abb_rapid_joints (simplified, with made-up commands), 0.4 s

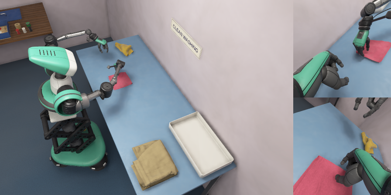R joints 87 -11 -83 45 96 -57 -37, 533 223 845, 0 0 -100, 6 100 0, 21, tips 15 22 125, 15 71 126, 7 43 74, -10 40 66, -21 40 59. L joints 86 95 -73 101 120 -56 -28, 485 406 972, 4 -22 -97, -87 47 -14, 21, tips 15 -22 124, 15 -72 125, 7 -44 74, -10 -41 66, -22 -39 59. Torso joints 205. Base. Camera 124 -1248 2320, 28 57 -77, 91 -42 2
T_ROB_R: MoveAbsJ [87.1,-11.2,-83.1,45.0,96.0,-57.0,-37.5], v10, fine, tool0;
T_ROB_R: g_MoveTo 20.6;
T_ROB_R: Set_thumb [14.8,21.8,124.7];
T_ROB_R: Set_index [15.2,71.5,125.6];
T_ROB_R: Set_middle [6.6,43.4,73.9];
T_ROB_R: Set_ring [-10.1,40.3,66.1];
T_ROB_R: Set_little [-21.1,39.5,59.5];
T_ROB_L: MoveAbsJ [85.8,94.8,-72.7,100.6,120.3,-55.8,-27.6], v10, fine, tool0;
T_ROB_L: g_MoveTo 20.7;
T_ROB_L: Set_thumb [14.7,-21.9,124.5];
T_ROB_L: Set_index [15.2,-71.6,125.3];
T_ROB_L: Set_middle [6.7,-43.5,73.9];
T_ROB_L: Set_ring [-10.2,-40.5,65.9];
T_ROB_L: Set_little [-21.7,-39.1,59.2];
Set_torso [205.4];
Set_base [0.0,0.0,0.0];

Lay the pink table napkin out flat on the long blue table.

T_ROB_R: MoveAbsJ [86.4,-12.0,-83.0,43.6,95.7,-56.6,-38.4], v20, fine, tool0;
T_ROB_R: g_MoveTo 20.3;
T_ROB_R: Set_thumb [14.7,21.3,124.7];
T_ROB_R: Set_index [15.1,71.9,125.6];
T_ROB_R: Set_middle [6.6,43.4,73.6];
T_ROB_R: Set_ring [-10.1,40.2,66.5];
T_ROB_R: Set_little [-20.8,39.5,59.7];
T_ROB_L: MoveAbsJ [85.8,94.9,-72.7,100.6,120.3,-55.8,-27.5], v10, fine, tool0;
T_ROB_L: g_MoveTo 20.3;
T_ROB_L: Set_thumb [15.0,-22.3,124.4];
T_ROB_L: Set_ring [-10.2,-40.6,66.1];
T_ROB_L: Set_little [-21.0,-39.5,58.4];
